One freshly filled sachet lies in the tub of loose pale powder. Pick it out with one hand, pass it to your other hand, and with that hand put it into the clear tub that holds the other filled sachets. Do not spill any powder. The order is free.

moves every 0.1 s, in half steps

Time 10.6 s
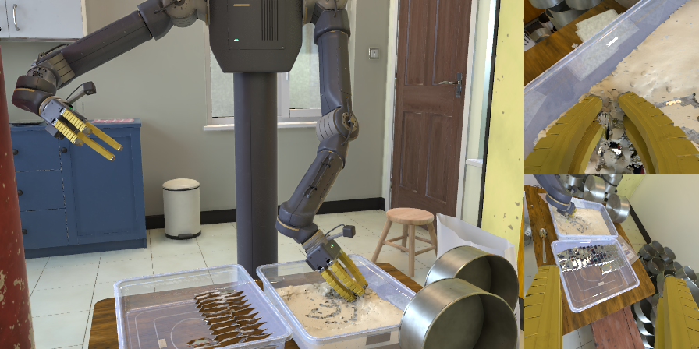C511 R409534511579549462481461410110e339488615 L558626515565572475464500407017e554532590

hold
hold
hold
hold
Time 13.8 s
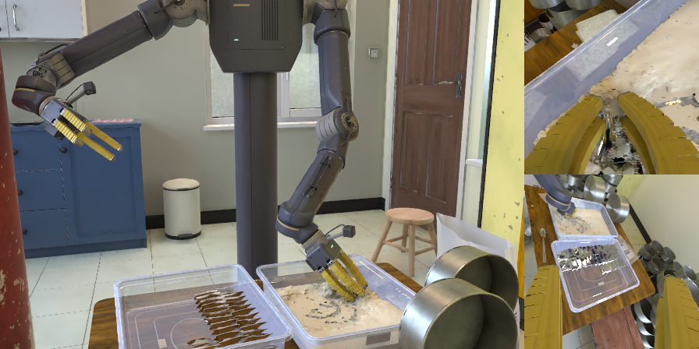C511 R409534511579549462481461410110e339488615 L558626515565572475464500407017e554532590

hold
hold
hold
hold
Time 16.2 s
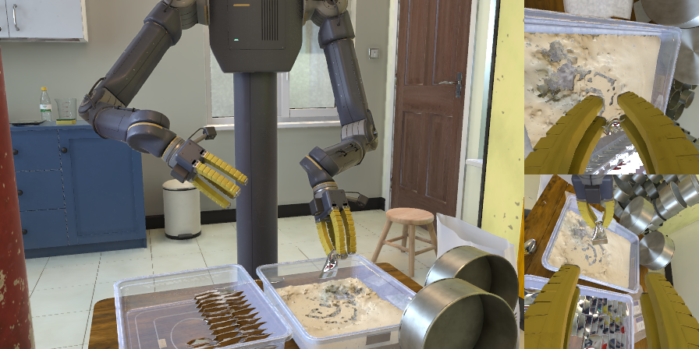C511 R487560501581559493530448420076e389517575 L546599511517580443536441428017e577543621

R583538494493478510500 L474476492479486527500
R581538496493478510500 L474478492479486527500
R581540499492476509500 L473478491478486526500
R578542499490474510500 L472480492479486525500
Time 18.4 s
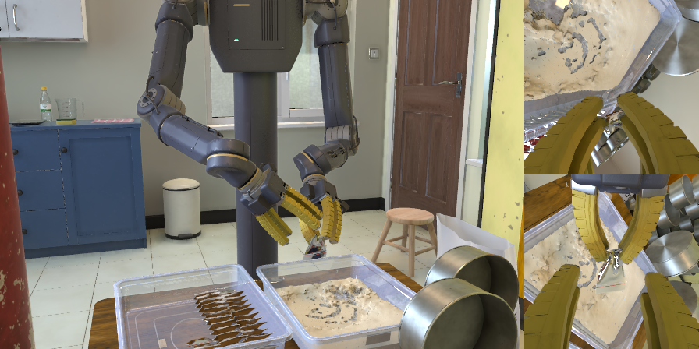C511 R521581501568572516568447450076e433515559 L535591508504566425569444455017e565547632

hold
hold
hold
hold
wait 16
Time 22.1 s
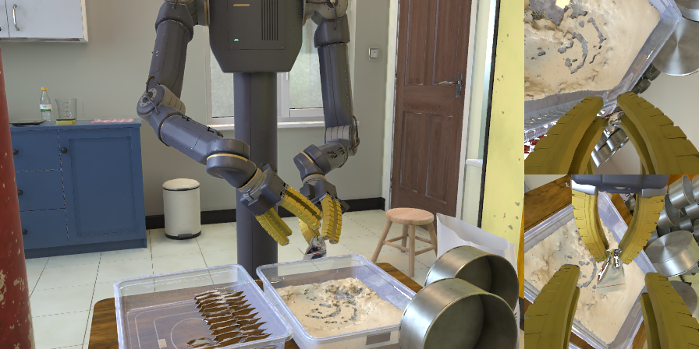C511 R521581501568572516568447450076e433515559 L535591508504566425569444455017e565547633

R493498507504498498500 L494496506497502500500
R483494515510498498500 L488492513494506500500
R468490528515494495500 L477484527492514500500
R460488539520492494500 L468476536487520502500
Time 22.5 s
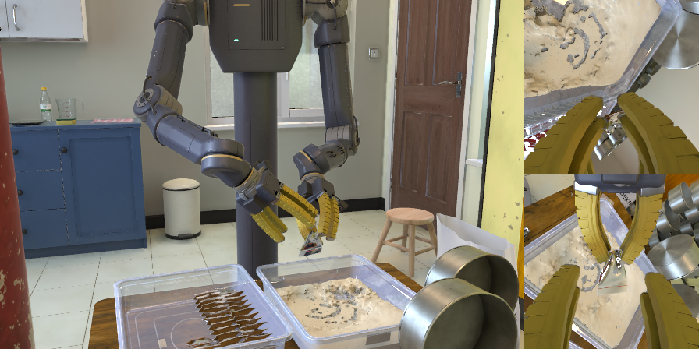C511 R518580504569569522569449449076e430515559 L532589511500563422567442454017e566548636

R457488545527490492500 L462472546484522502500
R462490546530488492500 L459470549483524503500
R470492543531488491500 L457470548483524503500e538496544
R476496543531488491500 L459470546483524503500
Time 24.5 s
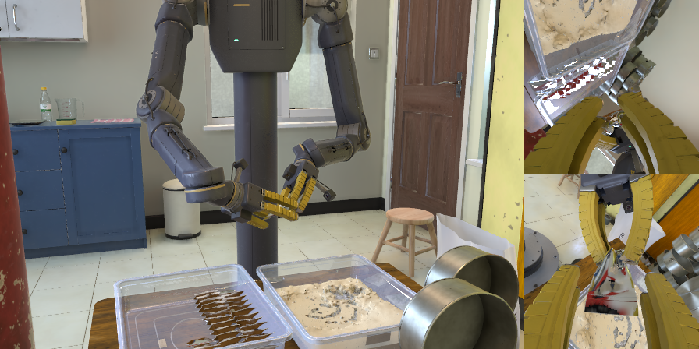C511 R510579523569546556572462442076e432516560 L516577529473545415553433448017e579546653

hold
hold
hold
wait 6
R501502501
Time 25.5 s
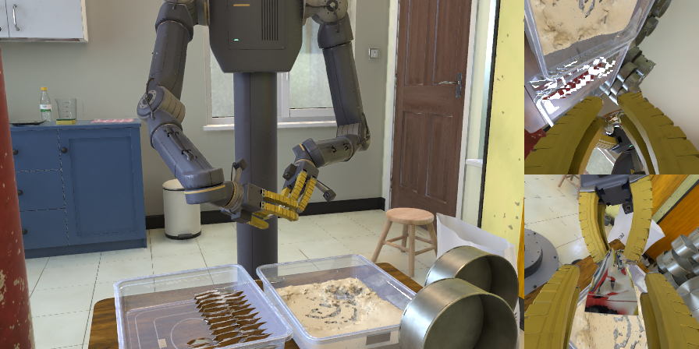C511 R510579523569545556572462442076e432516560 L516577529473545415553433448017e578546653

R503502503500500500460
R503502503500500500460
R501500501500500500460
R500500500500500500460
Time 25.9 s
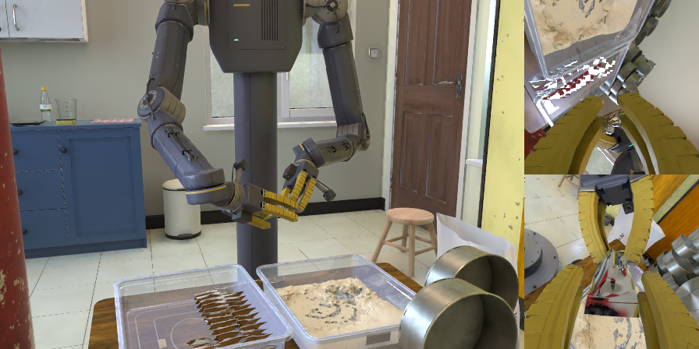C511 R510579524569545556572462442069e433516560 L516577529473545415553433448017e578546653

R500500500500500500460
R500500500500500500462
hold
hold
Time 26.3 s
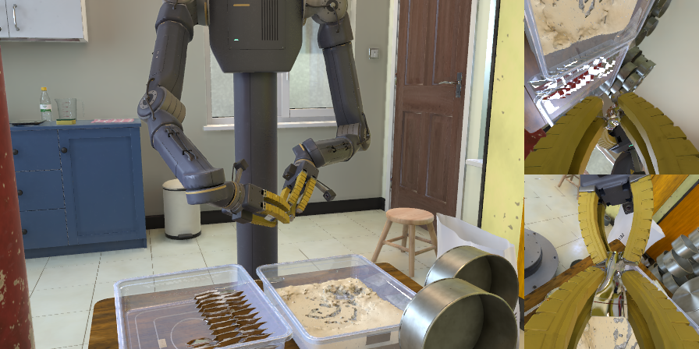C511 R510579524569545556572462442014e433516560 L516577529473545415553433448016e578546653

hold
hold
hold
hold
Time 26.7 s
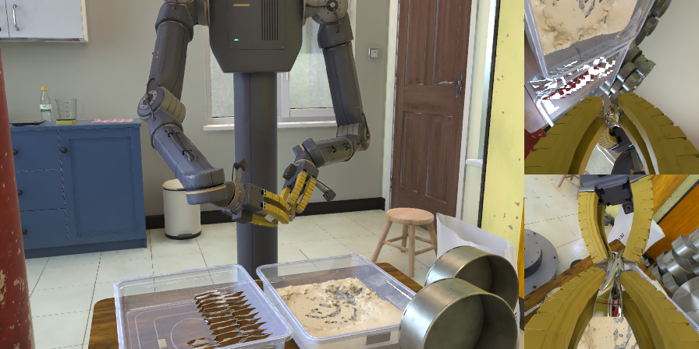C511 R510579524569545556572462442014e433516560 L516577529473545415553433448016e579546653

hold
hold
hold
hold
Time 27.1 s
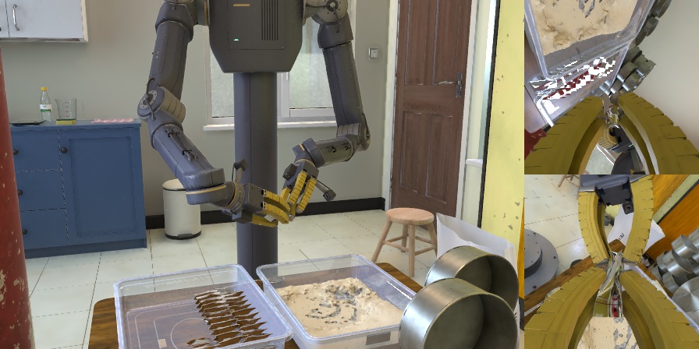C511 R510579524569545556572462442014e433516560 L516577529473545415553433448016e579546653

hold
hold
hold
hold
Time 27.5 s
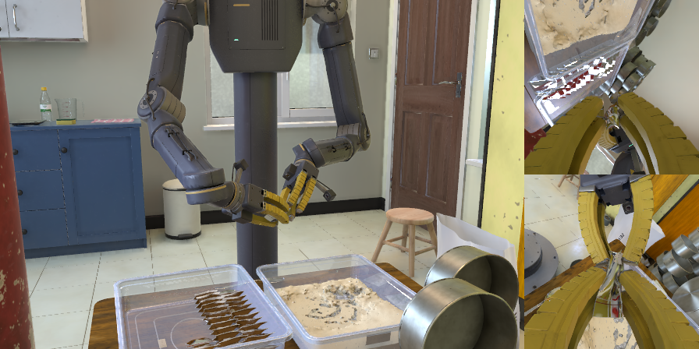C511 R510579524569545556572462442014e433516560 L516577529473545415553433448016e579546653

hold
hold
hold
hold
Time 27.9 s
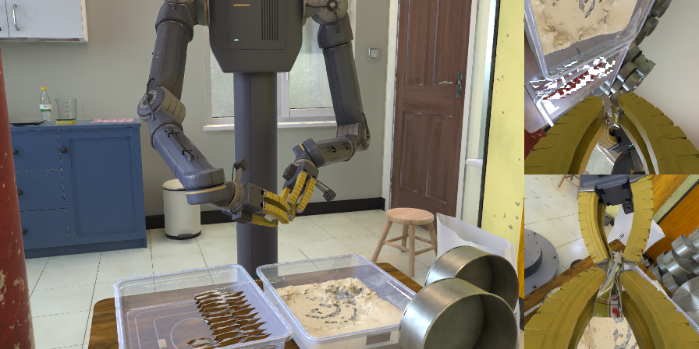C511 R510579524569545556572462442014e433516560 L516577529473545415553433448016e579546653

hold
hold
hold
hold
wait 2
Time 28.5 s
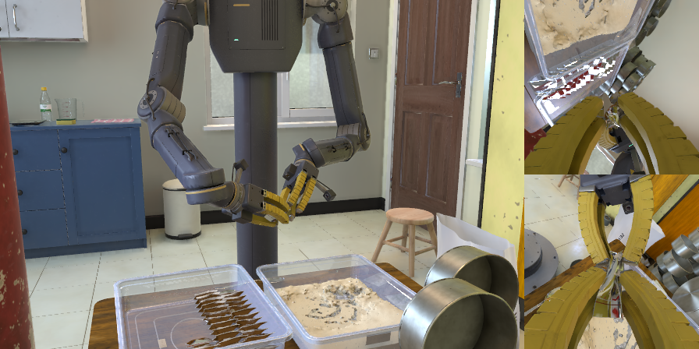C511 R510579524569545556572462442014e433516560 L516577529473545415553433448016e579546653

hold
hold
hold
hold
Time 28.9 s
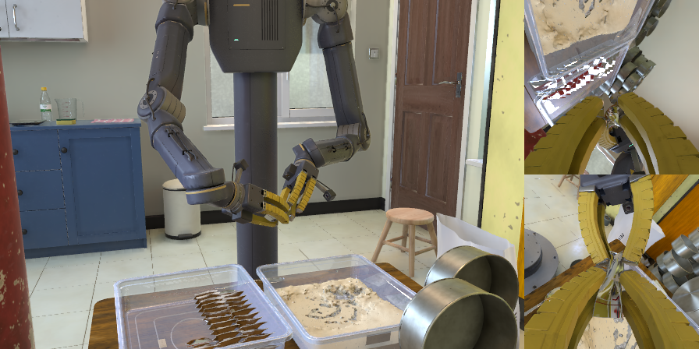C511 R510579524569545556572462442014e433516560 L516577529473545415553433448016e579546653

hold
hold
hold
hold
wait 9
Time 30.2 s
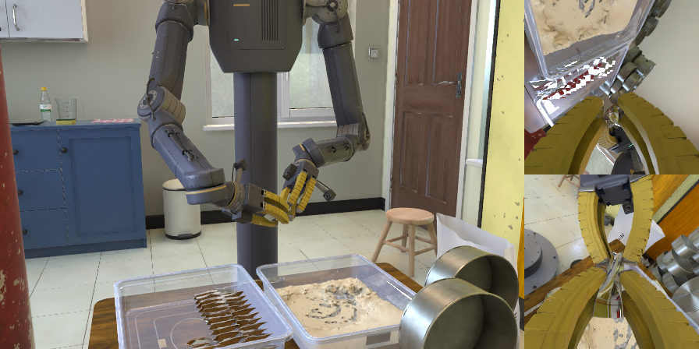C511 R510579524569545556572462442014e433516560 L516577529473545415553433448016e579546653

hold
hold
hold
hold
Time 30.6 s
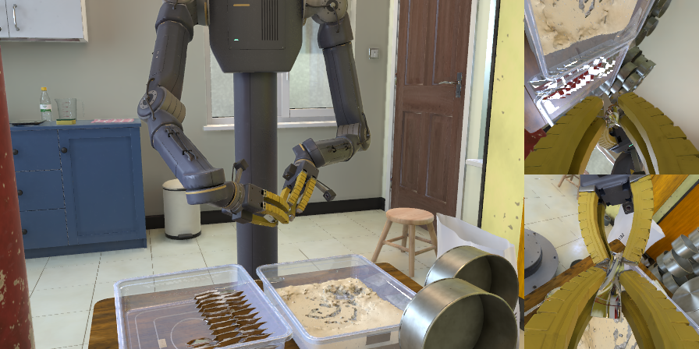C511 R510579524569545556572462442014e433516560 L516577529473545415553433448016e579546653

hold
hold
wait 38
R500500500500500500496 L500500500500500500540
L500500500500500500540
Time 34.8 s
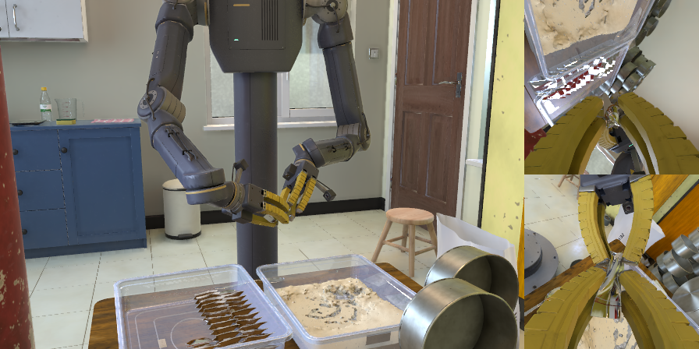C511 R510579524569545556572462442014e433516560 L516577529473545415553433448016e579546653

L500500500500500500540
L500500500500500500540
L500500500500500500540
L500500500500500500535
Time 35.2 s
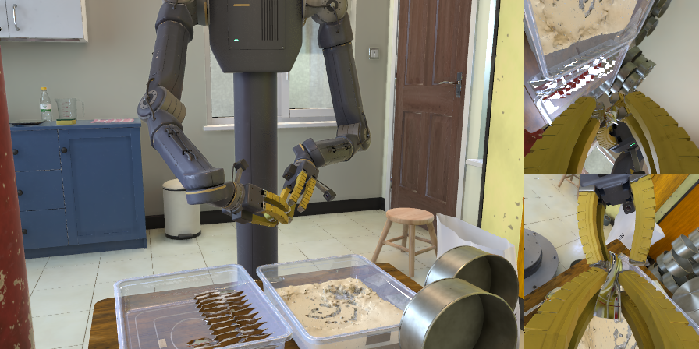C511 R510579524569545556572462442011e433516560 L516577529473545415553433448033e579546653

hold
hold
hold
hold
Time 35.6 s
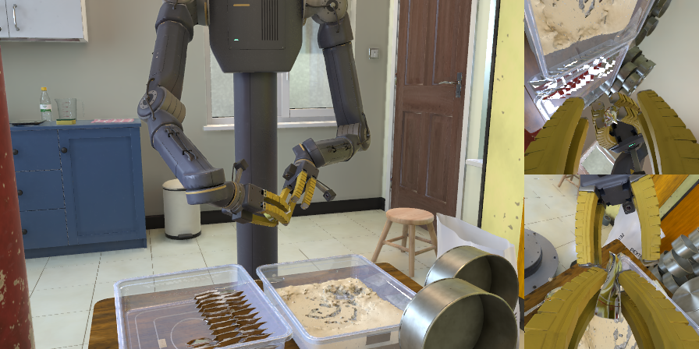C511 R510579524569545556572462442011e433516560 L516577529473545415553433448063e579546653

R496500499497500500500 L502498504
R486500492493500502500 L505494513
R467502485487498502500 L511486527497500500500
R444506475480498503500 L518474545
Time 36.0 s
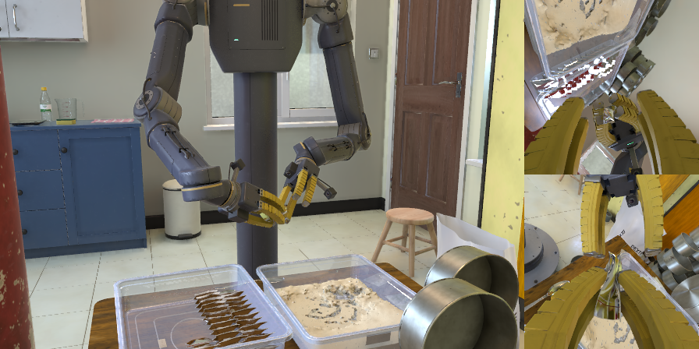C511 R507579522569549554573460444011e429516560 L518576532473544415553433448063e580546656

R423510465472498504500 L530462559493500502500
R410514461468496505500 L540456563487500505500
R407520461465496505500 L544456558483500506500
R406526460463496507500 L548460545482500505500
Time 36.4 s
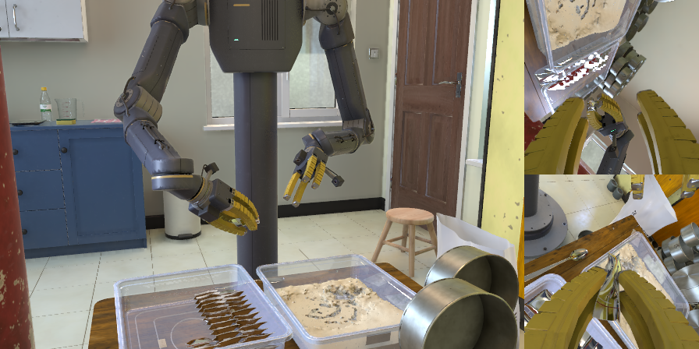C511 R491582515566561545575452454011e415516562 L524568544472539412554431452063e587542671

R407532461463496507500 L543468530485500505500
R413534461463498507500 L532478516489500503500
R413540464465498505500 L517488508492500503500
R416544467463496507500
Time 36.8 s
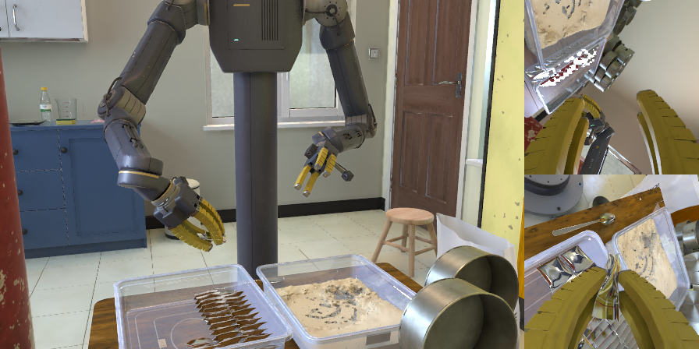C511 R469590506561575526579445472011e403516567 L532562549470529409556428459063e590538679

R423548468463496507500
R430552472463498507500
R436554472463498507500
R444558477463498507500
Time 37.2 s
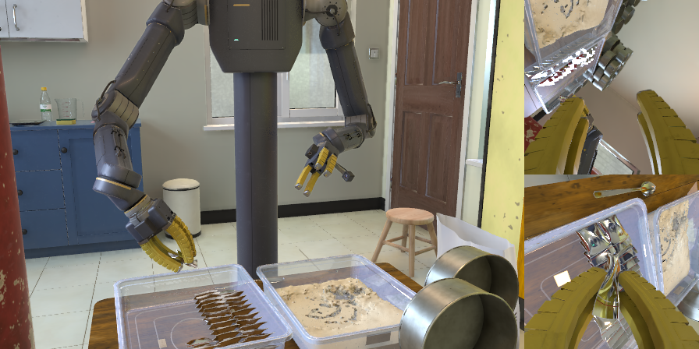C511 R453601500557582507582443490011e398519573 L532562549470528409557428459063e590538680

R453558480465498505500
R461556485468498505500
R474550489470498505500
R486544492473498505500
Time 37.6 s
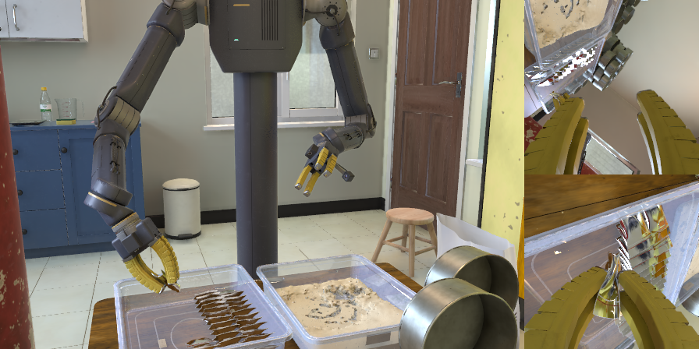C511 R445612497555583489584446505011e397523578 L532562549470528409557428459063e590538680

R491540495477498503500
R497534497483500503500
R499526499486500503500
R499516499490500502500
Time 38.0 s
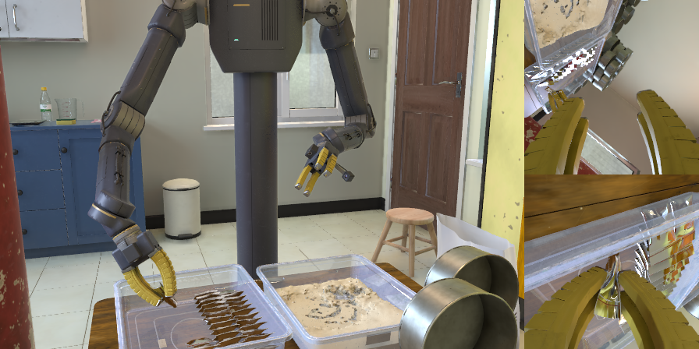C511 R443619496553582478585449513011e400527582 L532562549470528409557428460063e590538680

R500508500
hold
hold
hold
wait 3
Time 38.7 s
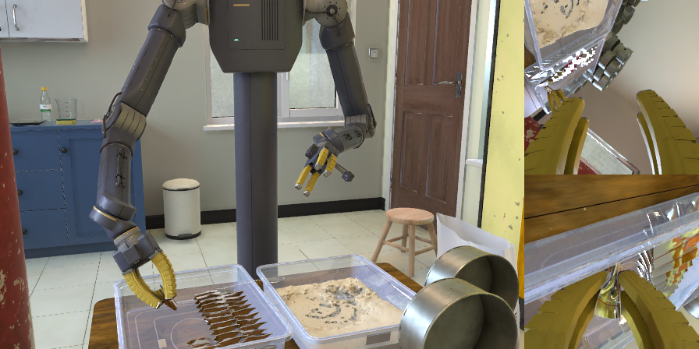C511 R443620496553582476585449514011e400527582 L532562549470528409557428460063e590538680

hold
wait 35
R500506500
R500510500499500501540
R500510500499500501540
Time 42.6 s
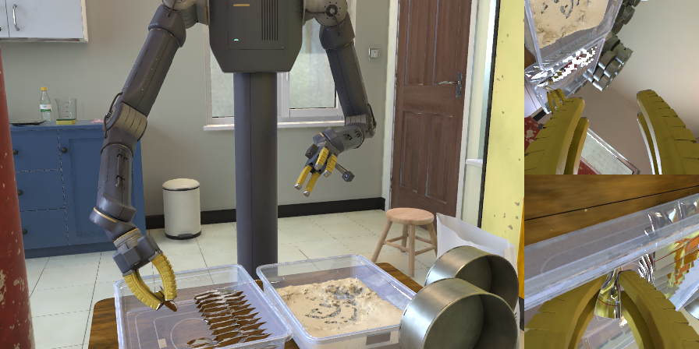C511 R443621496553582476585449514011e401527582 L532562549470528409557428460063e590538680

R500508500500500500540
R500504500500500500537
R500500500500500500500
R496490502
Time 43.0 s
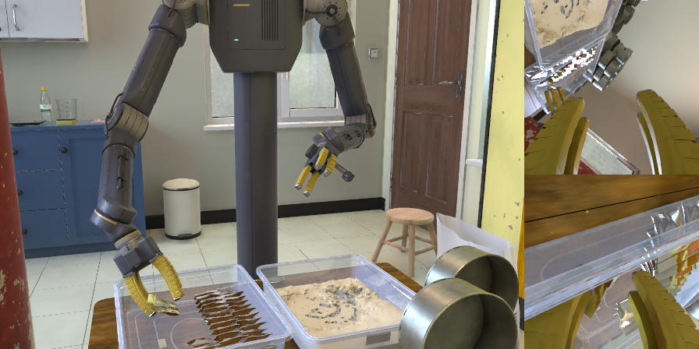C511 R444622496552582476585450514047e402528582 L532562549470528409557428460063e590538680

R493478502500500500513
R487456505497500500500
R485436507496500499500
R480422509490500499500
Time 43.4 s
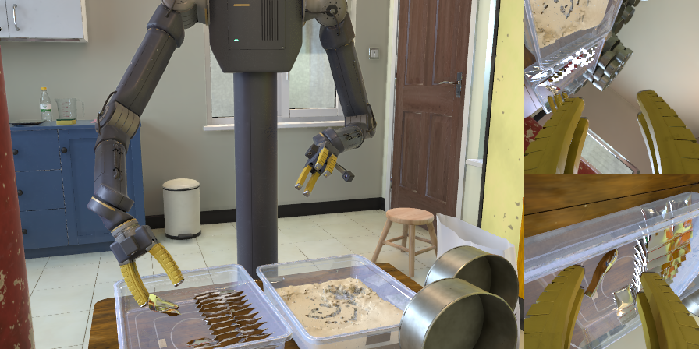C511 R441614497552581474585450515067e392526587 L532562549470528409557428459063e590538680

R482416508486500498500
R483412506486500498500
R483414506486498498500
R486426506489498497500
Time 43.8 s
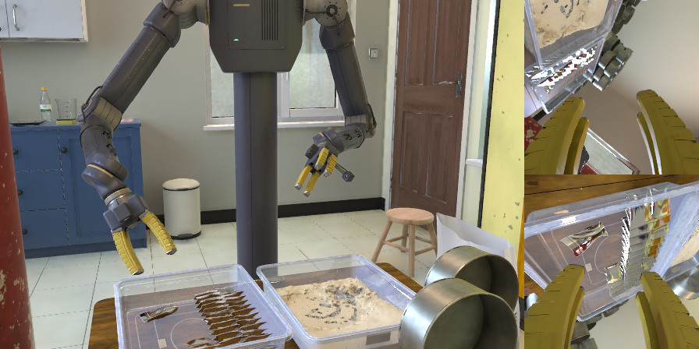C511 R437595498552578466585452520067e377522595 L532562549470528409557428459063e590538680

R490438505491500497500
R494458503493500499500
R496474502
hold
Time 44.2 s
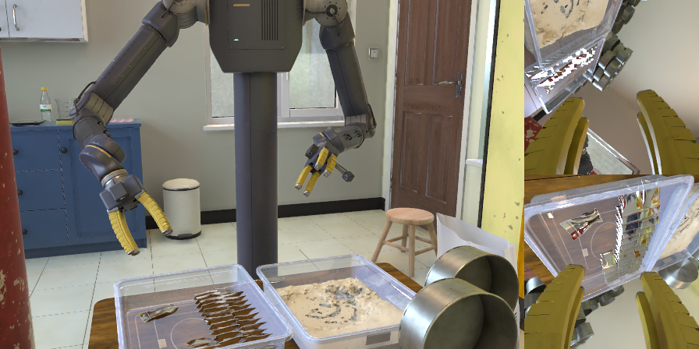C511 R436586499553576462585452522067e371519598 L532562550470528409557428459063e590538680

hold
R500500500
hold
hold
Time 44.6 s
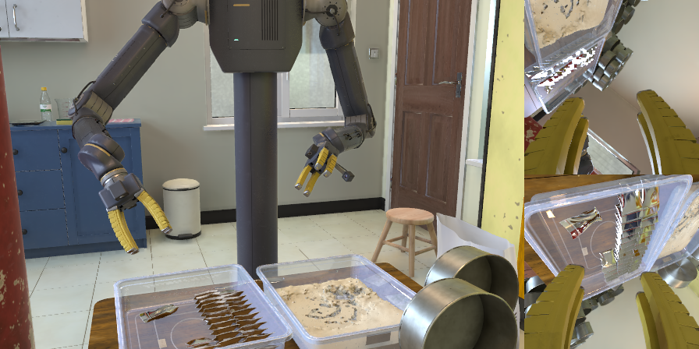C511 R435585499553576462585452522067e371519598 L532562549470528409557428460063e590538680

hold
hold
hold
hold
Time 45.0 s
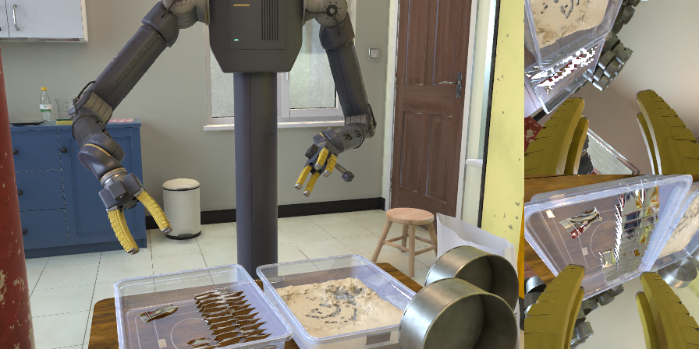C511 R435585499553576462585452523067e371519598 L532562549470528409557428460063e590538680

done
